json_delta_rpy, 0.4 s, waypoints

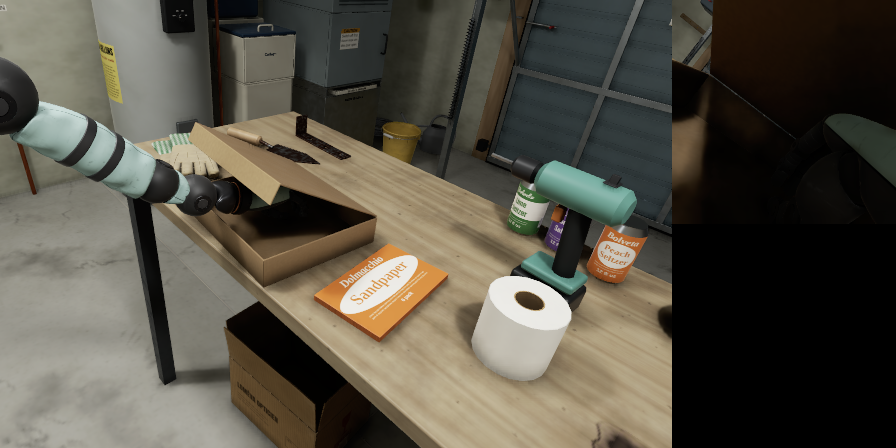R 601 -62 21, 57 -9 -81, 81 -11 58, 10, tips 16 37 122, 22 63 125, 5 63 125, -12 63 122, -32 63 109. Base. Camera 46 -722 536, 62 58 -53, 72 -69 9

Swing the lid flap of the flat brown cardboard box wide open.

{"arm": {"position": {"x": 5.1, "y": -0.9, "z": -3.8}, "rotation": {"roll": -0.1, "pitch": 0.5, "yaw": 0.0}, "grip": 0.45, "thumb": {"thumb_x": -1.9, "thumb_y": -28.4, "thumb_z": 3.5}, "index": {"index_x": 0.1, "index_y": 4.5, "index_z": 0.0}, "middle": {"middle_x": 0.0, "middle_y": 5.6, "middle_z": 0.0}, "ring": {"ring_x": 0.0, "ring_y": 4.4, "ring_z": 0.0}, "little": {"little_x": -1.3, "little_y": 5.4, "little_z": 0.0}}, "base": {"forward": 0.0, "left": 0.1, "turn_left": 0.0}}
